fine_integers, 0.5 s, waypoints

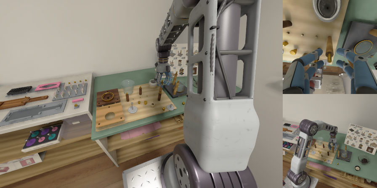R 781 -154 912, -25 -4 -97, 17 -99 0, 36, tips 18 -26 147, 18 26 147, -18 26 146, -18 -25 146. Head -18 43. Camera 315 164 1313, 70 -23 -68, -31 -95 0
78124,-15360,91167,30847,2641,-3986,3595,1827,-2585,14658,1842,2610,14670,-1842,2555,14636,-1842,-2531,14623,-3167,7445

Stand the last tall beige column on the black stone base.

78126,-15370,91066,30849,2641,-3966,1126,1827,-1215,14659,1842,1140,14674,-1842,1251,14638,-1842,-1227,14626,-3194,7440
